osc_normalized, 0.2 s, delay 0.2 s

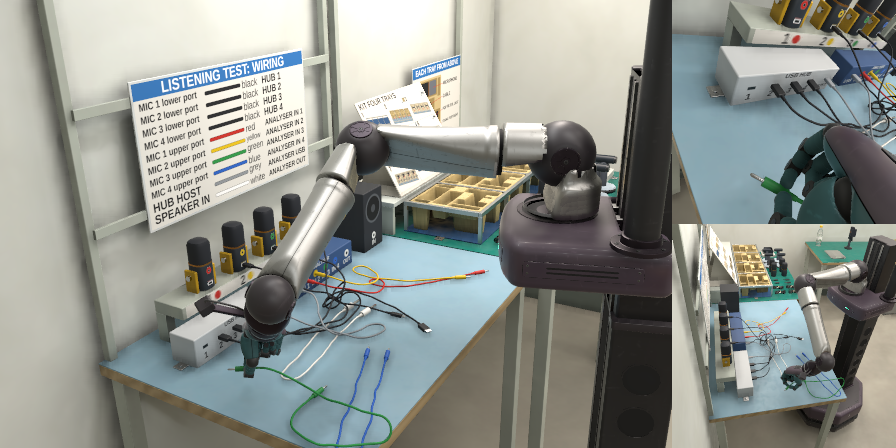R 584 250 54, 19 7 -98, 34 -94 0, 0, tips 18 37 106, 19 54 108, 7 45 62, -10 42 56, -22 42 51. Base. Camera 123 1210 729, 26 -90 -35, -96 -27 -4

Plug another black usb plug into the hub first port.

[0.006, -0.002, -0.082, 0.000, 0.000, 0.000, 0.99, 0.004, -0.025, 0.013, -0.006, 0.019, 0.024, 0.000, 0.000, 0.000, 0.000, 0.000, 0.000, 0.000, 0.000, 0.000, 0.000, 0.000, 0.000]
